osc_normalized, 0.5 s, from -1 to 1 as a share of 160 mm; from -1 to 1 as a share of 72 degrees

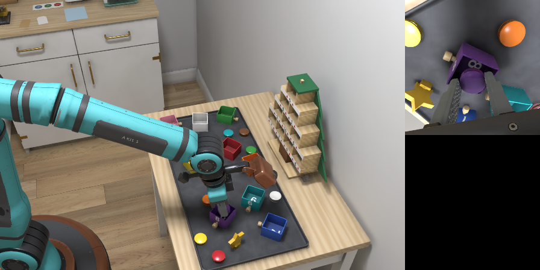R 677 -106 63, 20 -2 -98, 10 99 0, 34. Camera 487 -849 1050, 13 72 -68, 98 -18 -1

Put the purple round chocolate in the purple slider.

[0.014, 0.007, -0.026, -0.001, 0.003, -0.008, 0.43]
